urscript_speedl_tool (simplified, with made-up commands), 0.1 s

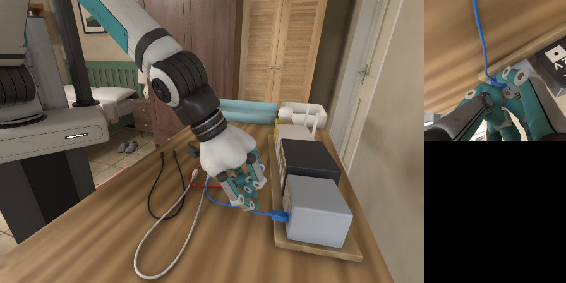R 82 252 319, 53 84 -7, 84 -54 -12, 23, tips 0 32 90, 16 -5 147, -3 -10 124, 8 -13 108, -16 -5 147. Base. Camera 1162, 0 40 92, 100 -1 0

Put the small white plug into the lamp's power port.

speedl(in_tool([0.084, -0.046, -0.071, -0.11, 0.43, -0.60]), a=5)
rq_move(205)
set_thumb([0.000, 0.000, 0.000])
set_index([0.000, 0.000, 0.000])
set_middle([0.000, 0.000, 0.000])
set_ring([0.000, 0.000, 0.000])
set_little([0.000, 0.000, 0.000])
set_base([0.000, 0.000, 0.00])
